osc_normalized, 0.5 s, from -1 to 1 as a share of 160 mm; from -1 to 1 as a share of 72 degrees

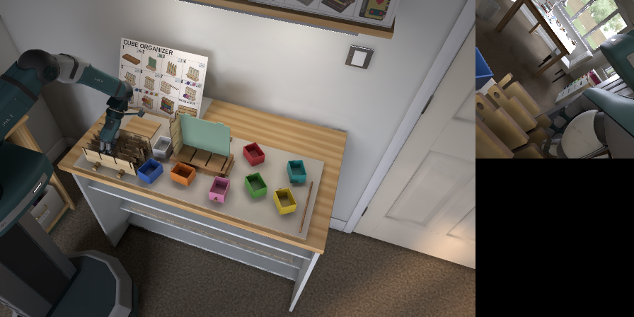R 141 428 93, -15 -12 -98, 1 -99 12, 0, tips 15 39 124, 21 54 125, 4 55 125. Base. Camera 874 -258 1108, -19 62 -76, 94 33 3

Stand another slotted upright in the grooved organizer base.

[-0.005, -0.004, 0.043, 0.000, 0.000, 0.000, 1.00, 0.000, 0.000, 0.000, 0.000, 0.000, 0.000, 0.000, 0.000, 0.000, 0.000, 0.000, 0.000]
